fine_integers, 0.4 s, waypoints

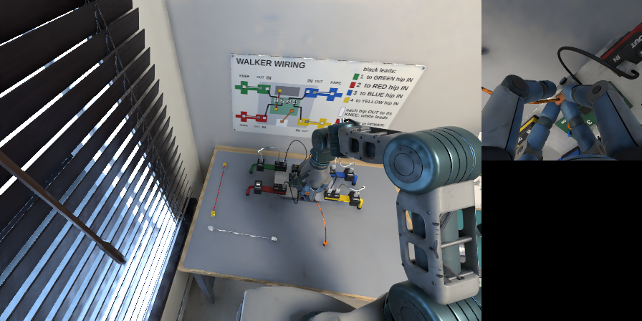R 522 26 109, 0 0 -100, 100 5 0, 15, tips 0 -23 158, 15 0 159, 0 11 157, -16 0 159. Base. Camera 17 178 806, 65 13 -75, 19 -98 0
52245,2574,10930,21663,22736,14,1515,0,-2281,15837,1513,0,15893,0,1134,15696,-1561,0,15908,0,0,0

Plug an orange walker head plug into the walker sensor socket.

52980,2633,10644,21674,22707,54,1544,0,-1771,15735,762,0,15543,0,1847,15850,-709,0,15507,-3,0,-2
